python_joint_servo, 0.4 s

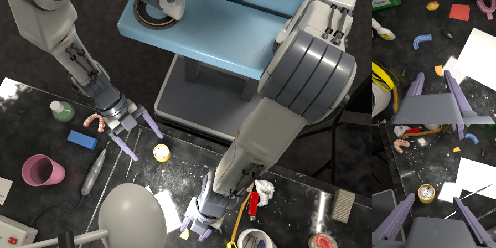R joints 13 37 143 -74 -39 -2, 604 -108 87, 29 55 -78, 89 -45 1, 80. L joints -12 43 115 19 -6 -13, 772 87 72, 45 -6 -89, -10 -99 2, 41. Torso joints 694. Camera 713 50 877, -25 -9 -96, -34 94 0
right.servo_j([0.223, 0.651, 2.503, -1.295, -0.680, -0.043])
right.gripper.move(0.080)
left.servo_j([-0.212, 0.749, 2.015, 0.330, -0.102, -0.225])
left.gripper.move(0.041)
torso.move(0.694)

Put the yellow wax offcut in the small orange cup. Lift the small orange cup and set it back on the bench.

right.servo_j([0.290, 0.736, 2.470, -1.443, -0.775, -0.091])
left.servo_j([-0.255, 0.837, 1.964, 0.420, -0.193, -0.284])
